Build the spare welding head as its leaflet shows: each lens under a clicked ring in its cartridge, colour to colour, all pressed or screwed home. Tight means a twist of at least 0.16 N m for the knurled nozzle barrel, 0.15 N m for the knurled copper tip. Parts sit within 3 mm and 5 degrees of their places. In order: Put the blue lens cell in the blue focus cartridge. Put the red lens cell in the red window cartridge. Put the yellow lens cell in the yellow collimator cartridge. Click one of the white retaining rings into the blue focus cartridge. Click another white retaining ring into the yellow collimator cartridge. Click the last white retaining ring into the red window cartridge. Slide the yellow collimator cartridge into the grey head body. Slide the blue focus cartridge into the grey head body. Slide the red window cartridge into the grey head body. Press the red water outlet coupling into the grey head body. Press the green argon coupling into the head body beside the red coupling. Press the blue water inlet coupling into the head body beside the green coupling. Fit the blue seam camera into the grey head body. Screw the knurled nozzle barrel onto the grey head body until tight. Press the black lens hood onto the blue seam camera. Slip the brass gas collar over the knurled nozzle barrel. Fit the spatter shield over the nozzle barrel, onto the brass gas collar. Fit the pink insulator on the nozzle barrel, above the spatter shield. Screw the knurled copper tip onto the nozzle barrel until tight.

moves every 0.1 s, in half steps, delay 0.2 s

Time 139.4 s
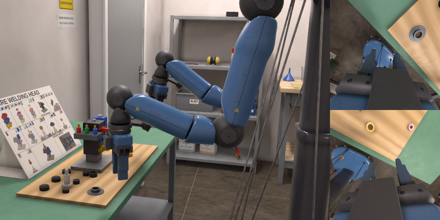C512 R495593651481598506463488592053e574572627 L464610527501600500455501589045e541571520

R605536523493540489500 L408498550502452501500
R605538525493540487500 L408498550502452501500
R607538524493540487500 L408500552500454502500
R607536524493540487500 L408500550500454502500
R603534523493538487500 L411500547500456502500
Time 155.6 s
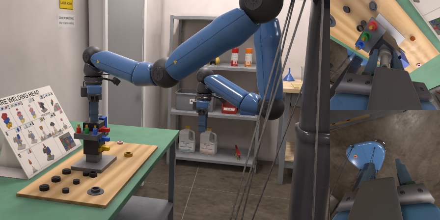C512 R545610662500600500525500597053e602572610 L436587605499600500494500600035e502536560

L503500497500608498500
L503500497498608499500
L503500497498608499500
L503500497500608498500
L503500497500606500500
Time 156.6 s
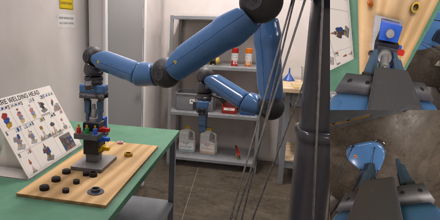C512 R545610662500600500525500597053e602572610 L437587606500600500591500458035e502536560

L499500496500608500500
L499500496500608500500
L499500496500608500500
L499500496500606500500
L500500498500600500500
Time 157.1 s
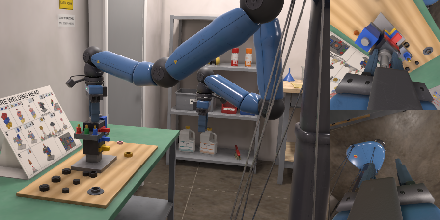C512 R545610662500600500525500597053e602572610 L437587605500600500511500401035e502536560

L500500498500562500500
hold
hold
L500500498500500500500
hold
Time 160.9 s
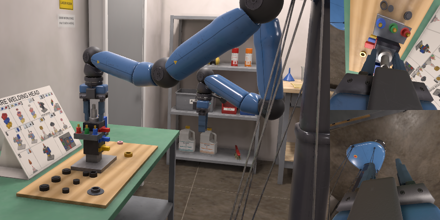C512 R545610661500600500525500597053e602572610 L437588605500600500400500491043e502536560

L500500500500440500500
L500500500500480500500
hold
L500498500500500500460
L500498500500500500460
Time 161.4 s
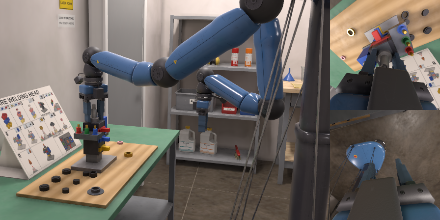C512 R545610662500600500525500597053e602572610 L437588605500600500422500437043e502536560

L502500500500500500460
L502500500500500500460
hold
hold
L500500500500508500500
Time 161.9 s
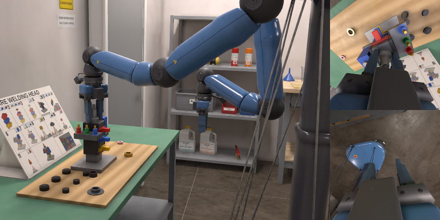C512 R545610662500600500525500597053e602572610 L437587605500600500422500437035e502536560

L500500500500546500500
L500500500500586500500
L500500500500604500500
L502500500500608500500
L502500500500608500500
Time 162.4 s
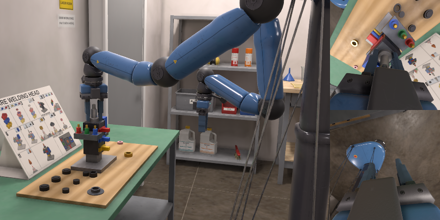C512 R545610662500600500525500597053e602572610 L437587605500600500401500487035e502536560

L502500500500608500500
L502500500500608500500
L502500500500606500500
L502500500500608500500
L502500500500608500500
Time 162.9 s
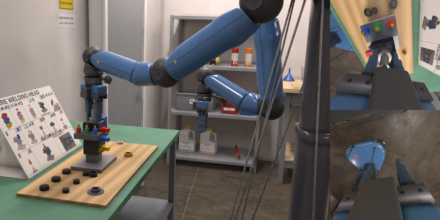C512 R545610662500600500525500597053e602572610 L437587605500600500437500578035e502536560

L502500500500608500500
L502500500500608498500
L501500498500608498500
L501500498500606500500
L501500498500606500500
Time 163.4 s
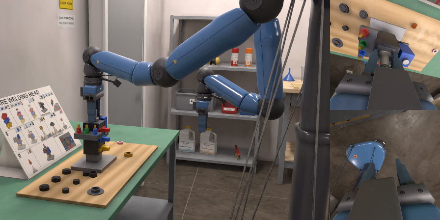C512 R545610662500600500525500597053e602572610 L437587605500600500535500594035e502536560

L501500498500608498500
L501500498500608498500
L501500498500608498500
L501500498500608498500
L501500498500606498500
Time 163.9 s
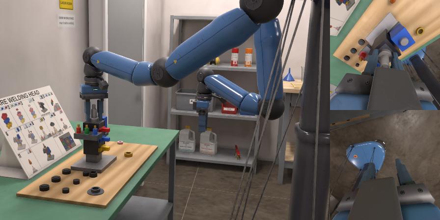C512 R545610662500600500525500597053e602572610 L437588606500600500598500518035e502536560

L501500498500606498500
L501500498500608498500
L501500498500608498500
L501500498500608498500
L501500498500608498500
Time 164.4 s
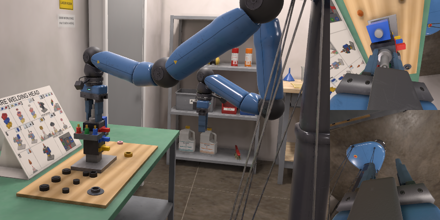C512 R545610662500600500525500597053e602572610 L437588606500600500567500426035e502536560

L501502498500608500500
L500502498500608500500
L500502498498600500500
L500502498498562500500
hold
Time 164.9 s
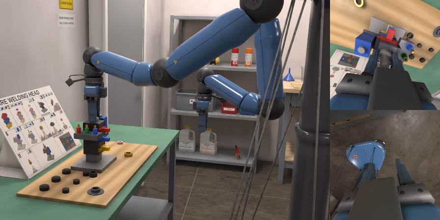C512 R545610662500600500525500597053e602572610 L437588605500600500473500404035e502536560

hold
hold
L500500498500500500510
L500500498500500500508
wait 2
L500500500
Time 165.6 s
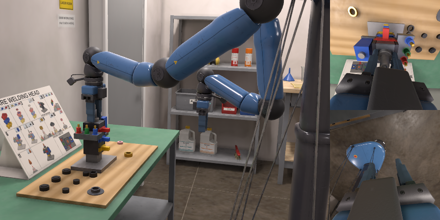C512 R545610662500600500525500597053e602572610 L437588605500600500463500407043e502536559

hold
L500498502500478500500
L500498502500438500500
L502500500500410500500
L501500498500402500500
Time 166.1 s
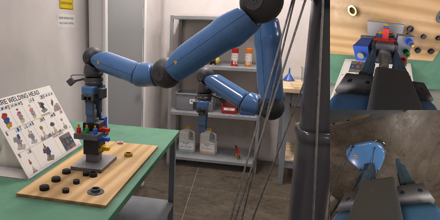C512 R545610661500600500525500597053e602572610 L437588605500600500477500403043e502536560

L500498498500402500500
L500498500500404500500
L500500500500404500500
L500500500500402500500
L500500500500402500500
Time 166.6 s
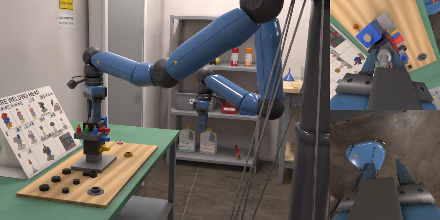C512 R545610661500600500525500597053e602572610 L437588605500600500563500423043e502536559

L500498500500402500500
L500498500500402500500
L500500500500402500500
L502500500500402500500
L502500500500404500500
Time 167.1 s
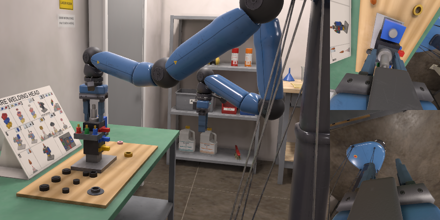C512 R545610662500600500525500597053e602572610 L437588605500600500600500505043e502536560

L500500500500426500500
L500500500500464500500
L500498500
hold
L500500500500502500460
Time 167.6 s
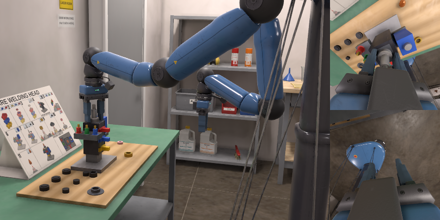C512 R545610662500600500525500597053e602572610 L437588605500600500578500563043e502536560

L500500500500500500460
L500498500500500500460
hold
L500500500500500500490
L500500500500500500490
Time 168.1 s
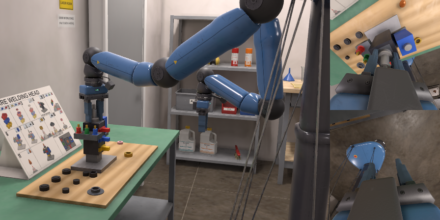C512 R545610662500600500525500597053e602572610 L437588605500600500578500563035e502536560

L500500500500524500490
L500500500500566500500
L500500500500592500500
L502500500500600498500
L502500500500602498500
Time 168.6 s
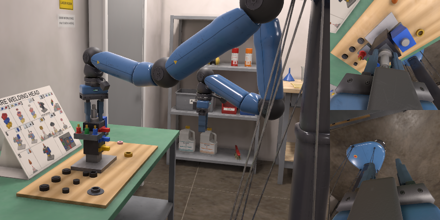C512 R545610661500600500525500597053e602572610 L437588605500600500597500525035e502536560

L502500500500602500500
L502500500500604500500
L502500500500604498500
L502500500500602498500
L502500500500602500500
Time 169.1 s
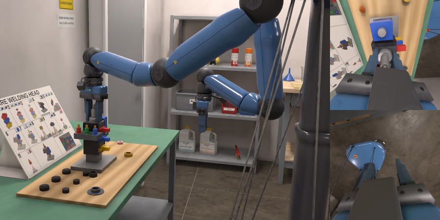C512 R545610662500600500525500597053e602572610 L437588605500600500575500434035e502536560

L502500500500582500500
L501500498500540500500
hold
hold
L501498498500502500510
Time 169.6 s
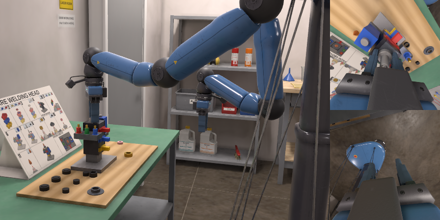C512 R545610662500600500525500597053e602572610 L437588605500600500530500405035e502536560

L501500498500502500508
hold
hold
hold
hold
hold
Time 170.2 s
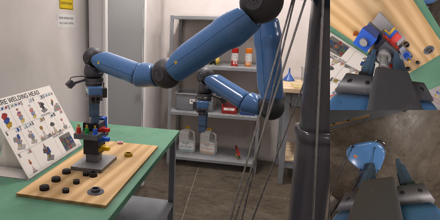C512 R545609661500600500525500597053e602572610 L437588605500600500529500404043e502537559

hold
L500484500
L500468500
L500450500
L501436498500496502493
L501424489509486510500
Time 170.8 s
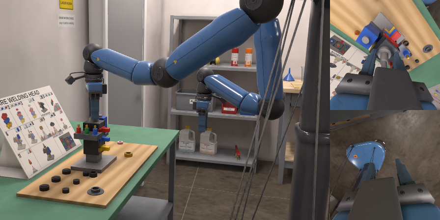C512 R545610661500600500525500597053e602572610 L437582605500600500529500404043e502536560

L503420481519478518500
L512440460527458518500
L522470439534436512500
L526492425536424503500
L526502425535422493500
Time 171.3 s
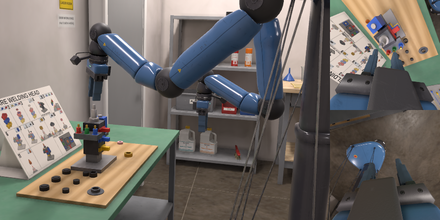C512 R545610662500600500525500597053e602572610 L439565597483597517557523421036e508548551

L525520436530422482500
L522540449524422473500
L517558463518422466500
L513572472513422464500
L509580479508422467500
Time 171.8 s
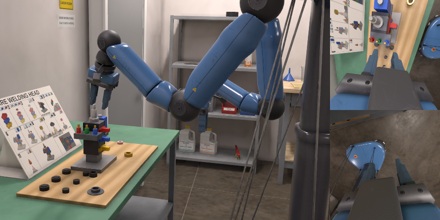C512 R545610661500600500525500597053e602572610 L445572581483594528597521488036e518559537

L508582482505420472500
L506584482506418484500
L502586483510416498500
L500586484510416508500
L499586482509416512500
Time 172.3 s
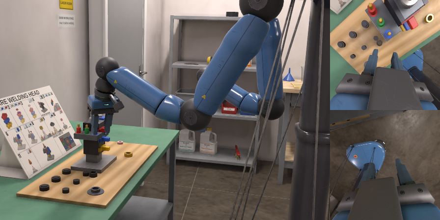C512 R545610662500600500525500597053e602572610 L447596575482595524579500562036e527565532

L487582491507424513500
L470576505505434511500
L463564516502458508500
L466548519501484504500
L477526514
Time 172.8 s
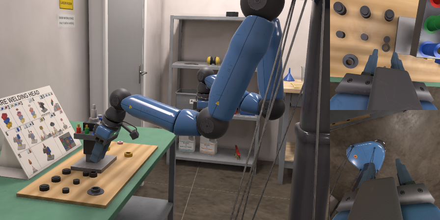C512 R545609661500600500525500597053e602572610 L442617575462592511526500596036e535568532

hold
hold
hold
L502518500
L500536500
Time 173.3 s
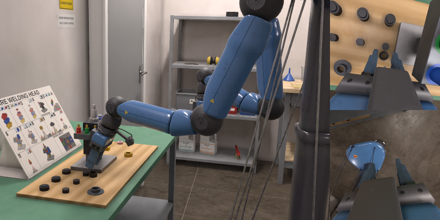C512 R545609661500600500525500597053e602572610 L439621576461591510525500597036e533567533

L500534500
L498522500
L500514500
L502508500
hold
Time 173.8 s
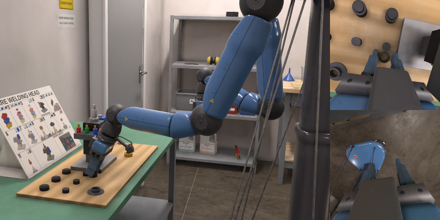C512 R545610662500600500525500597053e602572610 L439628576461591510525500597036e532567533

hold
L500500500500500500464
hold
hold
hold
hold
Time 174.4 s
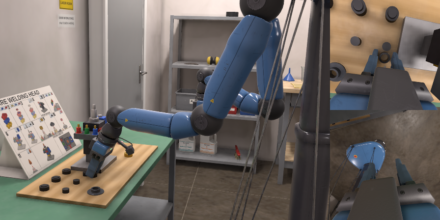C512 R545610662500600500525500597053e602572610 L439629576461591510525500597027e533567533

hold
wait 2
L500492500
L501480498
L511464493
L522448488
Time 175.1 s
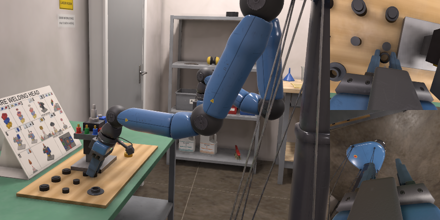C512 R545610662500600500525500597053e602572610 L439628576461591510525500597027e533567533

L543440491500504500500
L560436501500506500500
L558428525498510500500
L547422546498512500500
L540420558500514498500
